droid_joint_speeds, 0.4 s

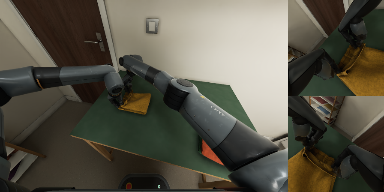R joints 86 1 -62 30 93 -75 -35, 639 110 51, -17 -23 -96, 18 95 -26, 0, tips 14 41 121, 23 47 124, 6 56 123, -13 48 121. L joints 84 66 -86 106 -108 78 -63, 524 145 51, -6 -28 -96, -59 -76 26, 0, tips 12 -50 120, 23 -45 123, 6 -65 123, -13 -52 121. Torso joints 528. Base. Head 0 46. Camera 131 0 524, 70 0 -72, 0 -100 0

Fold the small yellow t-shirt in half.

[-0.02, -0.02, 0.04, -0.02, 0.01, 0.06, -0.04, 0.80, -0.010, -0.095, 0.031, 0.007, 0.083, 0.021, 0.000, 0.043, 0.010, -0.002, 0.042, 0.001, 0.01, 0.01, -0.03, 0.02, -0.09, 0.02, 0.01, 0.84, -0.012, 0.101, 0.032, 0.009, -0.082, 0.022, 0.000, -0.021, 0.006, -0.005, -0.047, 0.002, 0.000, 0.000, 0.000, 0.000, 0.00, 0.00]
